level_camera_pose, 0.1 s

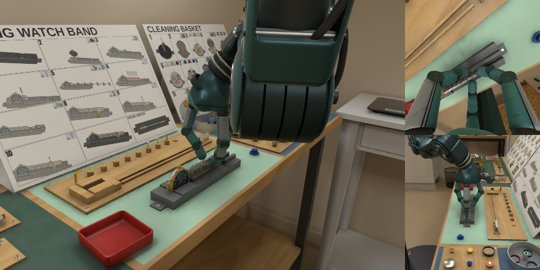R 27 251 576, 0 100 0, 98 0 -20, 22, tips 0 -19 153, 17 10 153, -17 10 153. Base. Camera 295, 1 35 94, 100 -3 0
R507563394500600500598500480022t500500500i500500500m500500500 B500500500

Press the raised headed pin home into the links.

R507558394500600500598500480022m501500500
